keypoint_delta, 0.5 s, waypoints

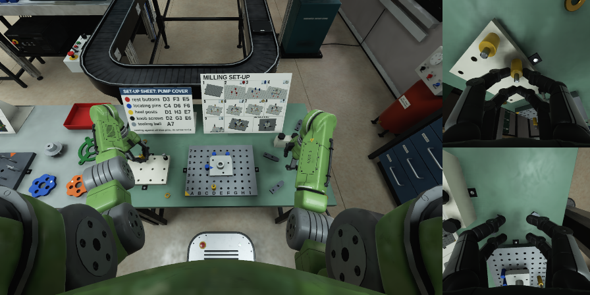R 297 696 336, 0 100 0, -4 0 -100, 34, tips 18 -25 147, 18 25 147, -18 25 146, -18 -26 146. L -366 762 384, 27 94 -22, 64 0 77, 15, tips 18 15 146, 18 -15 146, -18 -4 146, -18 7 146. Base. Head 0 60. Camera 817, 0 87 50, 100 0 0

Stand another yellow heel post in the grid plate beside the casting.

R500500500500500495500500504t500499500i500500500m500501500r500500500 L524443498488499485504500509t500492497i500513496m500512494r500489495 B500500500 E500500
